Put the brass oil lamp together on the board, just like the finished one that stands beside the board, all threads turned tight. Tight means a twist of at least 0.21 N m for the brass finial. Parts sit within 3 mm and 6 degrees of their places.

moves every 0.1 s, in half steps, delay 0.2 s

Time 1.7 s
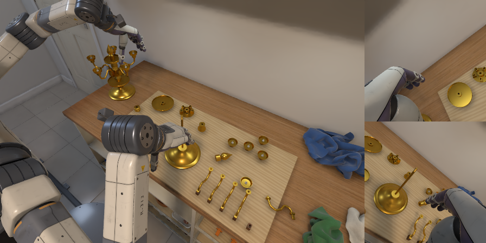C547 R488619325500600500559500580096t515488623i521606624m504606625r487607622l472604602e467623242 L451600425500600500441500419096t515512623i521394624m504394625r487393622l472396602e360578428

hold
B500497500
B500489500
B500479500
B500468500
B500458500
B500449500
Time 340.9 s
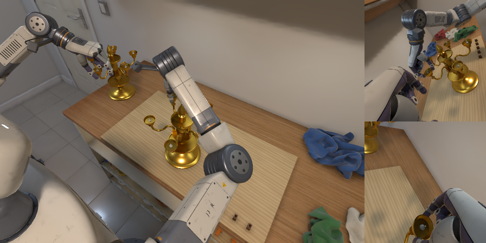C547 R489627395501600496511504599023t515521624i515572625m506545563r490543555l478542551e527617312 L428604399529595495406530516033t515486625i515420626m506456574r490460565l479461560e329604373

R501506502
R501508502501500502500
R500510500
R500510500
R500510500
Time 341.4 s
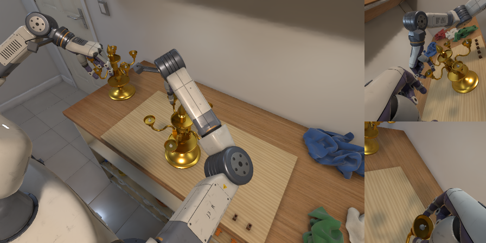C547 R489629395499600497511503599023t515521624i515572625m506545563r490543555l478542551e528619311 L428604399529595495406530516033t515486625i515420626m506456574r490460565l479461560e329604373

R500512500
R500510500
hold
hold
R500502500t500508499i501491499
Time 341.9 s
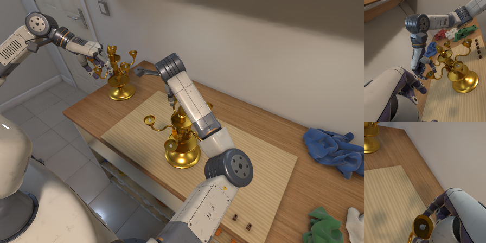C547 R489631396499600497511503599023t515521624i515572625m506545563r490543555l478542551e528620311 L428604399529595495406530516033t515486625i515420626m506456574r490460565l479461560e329604373

Rt500502500i500498500
Rt500498500i500501500
Rt500496500i500503500
Rt500493500i500506500m500500501r500499501l500500501
Rt500494500i500507500m500499505r500498504l501498503
Ri500504500m500499506l501498505
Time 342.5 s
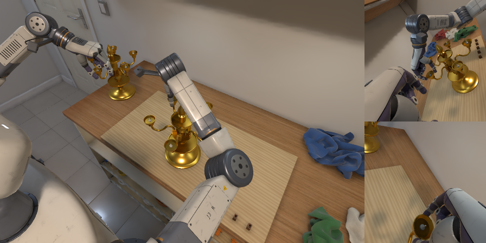C547 R489632396499600497511503599028t515517624i515575625m506545563r490543555l478542551e528620311 L428604399529595495406530516033t515486625i515420626m506456574r490460565l479461560e329604373

Rm500500506r500499506l500499503
Rm500500506l501498503
Rm500500505r500500502l501498503
Rr500500502l501499503
Rr500500502
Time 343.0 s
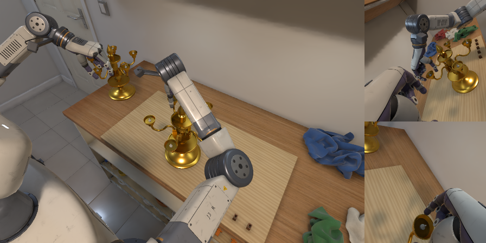C547 R489632396499600497511503599035t515512624i515581625m506544572r490541563l479539556e528620311 L428604399529595495406530516033t515486625i515420626m506456574r490460565l479461560e329604373

Rr500500502
Rr500500502l500500501
R500484500
R502462499502500499500r500499501
R526452489507496500500
R559460474512488500500
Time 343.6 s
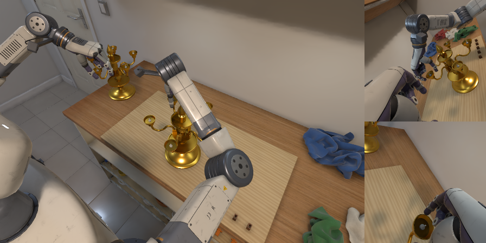C547 R489629396499600497511503599035t515512624i515581625m506544574r490541566l479539559e528618311 L428604399529595495406530516033t515486625i515420626m506456574r490460565l479461560e329604373

R590474460516482500500
R603486455519480500500
R604496447520480502500
R597498440522478501500e565542403
R585502428522478501500e561542391
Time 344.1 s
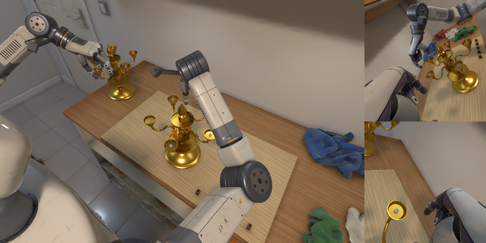C547 R507622388499600510499490600035t515512624i515581625m506544574r490540566l479538559e542623296 L428604399529595495406530516033t515486625i515420626m506456574r490460565l479461560e329604373

R576506417521478504500
R566512404520478507500
R554516400520478507500
R547518395519478505500
R542520395517478506500
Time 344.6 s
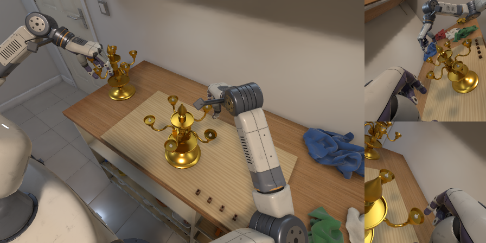C547 R527623368492596528480471594035t515512624i515581625m506544574r490540566l479538559e555635266 L428604399530595495406530516033t515486625i515420626m506456574r490460565l479461560e329604373

R542520395517478506500
R542520395519478508500
R542520398517478509500
R539518405516480507500
R533516422512484504500
